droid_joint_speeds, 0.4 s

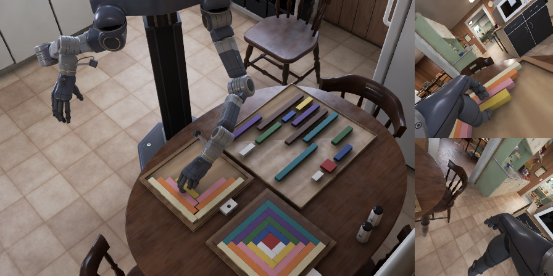R joints 100 75 -55 129 70 -102 43, 332 -401 264, 0 0 -100, 88 -48 0, 96, tips 15 -12 123, 21 106 124, 4 106 125, -13 107 122, -28 104 102. L joints 11 45 -46 57 69 -46 -48, 619 -42 31, 18 -30 -94, -49 80 -35, 28, tips 15 -25 124, 24 -68 126, 7 -68 125, -10 -41 63, -22 -39 57. Torso joints 514. Base. Camera 1575 -97 1434, -64 10 -76, 21 98 -5

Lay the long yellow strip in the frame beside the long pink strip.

[0.00, 0.00, 0.00, 0.00, 0.00, 0.00, 0.00, 0.00, 0.000, 0.000, 0.000, 0.000, 0.000, 0.000, 0.000, 0.000, 0.000, 0.000, 0.000, 0.000, 0.000, 0.000, 0.000, -0.02, 0.02, 0.01, -0.02, 0.00, 0.01, 0.01, 0.71, 0.000, 0.000, 0.000, 0.000, 0.000, 0.000, 0.000, 0.000, 0.000, 0.000, 0.001, 0.006, 0.002, 0.001, 0.006, 0.000, 0.000, 0.000, 0.000]
